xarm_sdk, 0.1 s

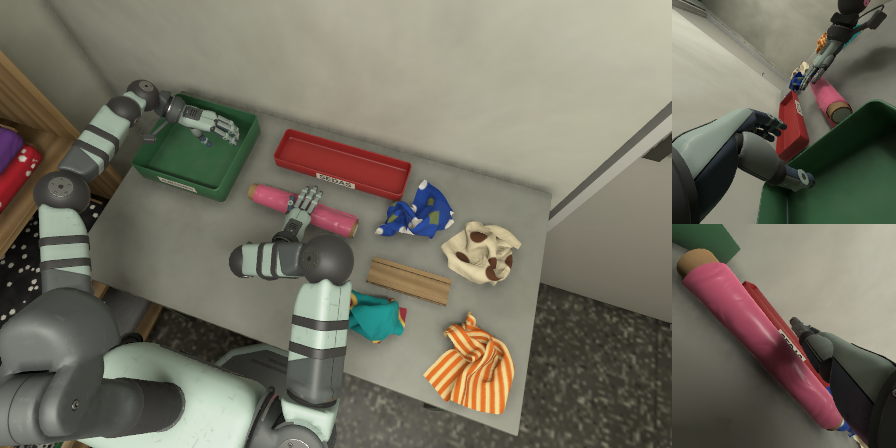R 527 -13 19, 46 -3 -89, 88 -5 47, 25, tips 47 87 63, 23 121 81, 3 129 86, -14 122 82. L 622 241 117, 7 -34 -94, -17 92 -34, 70, tips 12 2 104, 18 -81 106, 3 -81 105, -11 -81 102. Base. Camera 149 -250 957, 39 15 -91, 34 -94 -1
right.set_servo_cartesian([527.3, -13.1, 18.5, 152.3, 0.3, 86.7])
right.set_gripper_position(265)
right.move_thumb(46.5, 87.2, 62.6)
right.move_index(22.8, 120.8, 80.9)
right.move_middle(3.4, 129.0, 85.6)
right.move_ring(-14.3, 122.1, 81.8)
left.set_servo_cartesian([622.3, 240.8, 116.7, -159.9, 0.4, -169.4])
left.set_gripper_position(736)
left.move_thumb(12.1, 1.6, 104.4)
left.move_index(17.7, -80.8, 105.8)
left.move_middle(3.1, -80.7, 105.4)
left.move_ring(-11.0, -80.6, 102.3)
base.move(0.0, 0.0, 0.0)

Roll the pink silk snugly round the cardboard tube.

right.set_servo_cartesian([526.9, -13.5, 13.8, 152.3, 0.3, 86.7])
right.set_gripper_position(263)
right.move_thumb(46.8, 87.0, 61.9)
right.move_index(22.9, 120.8, 80.9)
right.move_ring(-14.6, 121.5, 82.4)
left.set_servo_cartesian([622.5, 240.9, 116.5, -159.9, 0.4, -169.4])
left.set_gripper_position(732)
left.move_thumb(12.2, 1.6, 104.4)
left.move_index(17.6, -81.0, 105.8)
left.move_middle(3.1, -80.9, 105.4)
left.move_ring(-11.0, -80.8, 102.3)
base.move(0.2, 0.0, 0.0)
